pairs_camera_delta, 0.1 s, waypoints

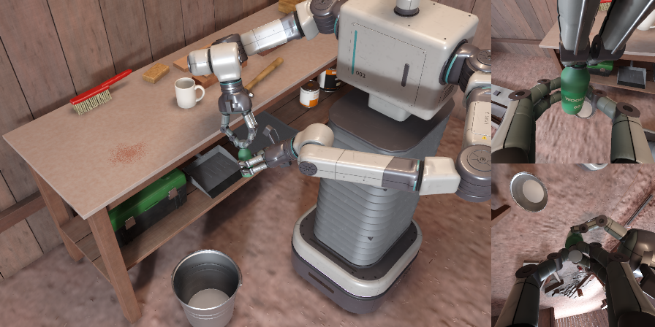R -12 -63 1301, 16 89 42, 93 1 -37, 9, tips 0 -13 145, 12 12 146, -12 14 146. L 4 -3 1323, -76 22 61, 47 -46 75, 29, tips 0 24 145, 12 -21 146, -12 -22 146. Camera 1890, -1 -72 -69

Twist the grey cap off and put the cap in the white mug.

R: position x=-1 y=+1 z=+0 rotation rx=-2.3 ry=-13.6 rz=-6.3 grip=-9 thumb thumb_x=+0 thumb_y=+27 thumb_z=-15 index index_x=+0 index_y=-20 index_z=-10 middle middle_x=+0 middle_y=-24 middle_z=-12 | L: position x=+1 y=-1 z=+0 rotation rx=+0.0 ry=+0.1 rz=+0.4 grip=-15 thumb thumb_x=+0 thumb_y=-30 thumb_z=-14 index index_x=+0 index_y=+22 index_z=-9 middle middle_x=+0 middle_y=+23 middle_z=-8
